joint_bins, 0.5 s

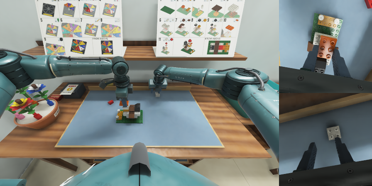R joints 88 20 -104 69 -103 64 54, 623 -116 70, 33 -1 -95, -1 -100 1, 41. L joints 99 27 -102 99 96 -80 -21, 453 75 141, 1 -1 -100, 100 -2 1, 31. Torso joints 339. Base. Head 0 42. Camera 113 0 514, 74 0 -67, 0 -100 0

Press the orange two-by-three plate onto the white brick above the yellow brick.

121 130 127 116 123 114 118 96 128 128 128 128 128 128 128 2 128 128 128 128 128 128
